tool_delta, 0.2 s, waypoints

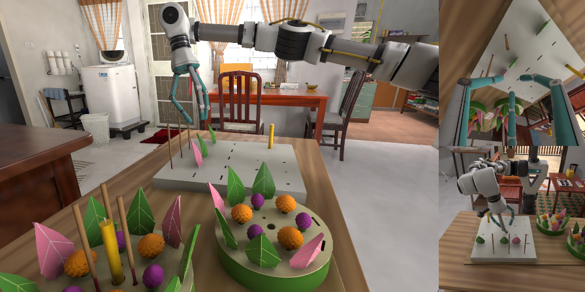R -64 154 660, 23 93 -27, 97 -25 -5, 42, tips 0 -28 199, 23 14 199, -23 13 199. Camera 1105, 0 35 94, 100 0 0

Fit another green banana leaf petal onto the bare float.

R528485551497497516499t500500500i500500499m500500500
